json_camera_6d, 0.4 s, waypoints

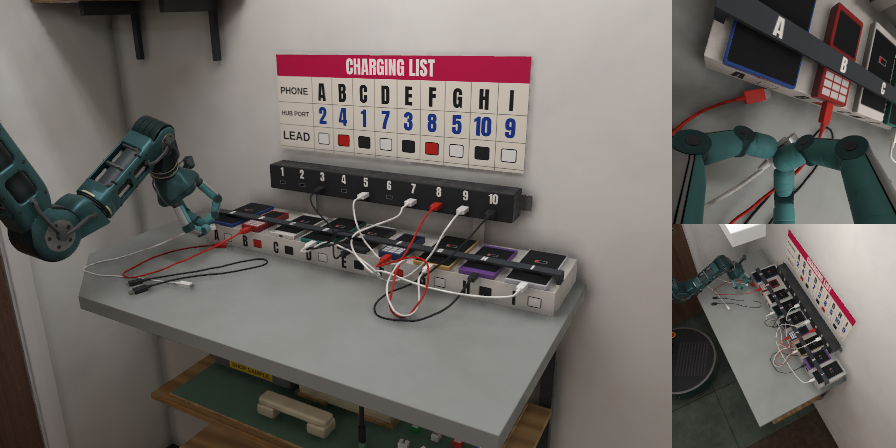R -265 5 1311, 54 72 43, 65 -4 -75, 7, tips 0 -16 137, -1 0 131, -16 9 137. Base. Camera 491, -3 -94 -33
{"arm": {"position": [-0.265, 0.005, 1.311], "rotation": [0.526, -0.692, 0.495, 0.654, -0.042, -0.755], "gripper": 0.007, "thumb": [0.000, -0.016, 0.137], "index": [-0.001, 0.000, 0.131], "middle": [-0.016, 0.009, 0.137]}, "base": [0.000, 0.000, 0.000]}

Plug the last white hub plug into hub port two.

{"arm": {"position": [-0.217, -0.060, 1.278], "rotation": [0.302, -0.764, 0.570, 0.783, -0.142, -0.606], "gripper": 0.000, "thumb": [0.000, -0.006, 0.130], "index": [-0.004, -0.003, 0.128], "middle": [-0.003, 0.002, 0.127]}, "base": [0.000, 0.000, 0.000]}
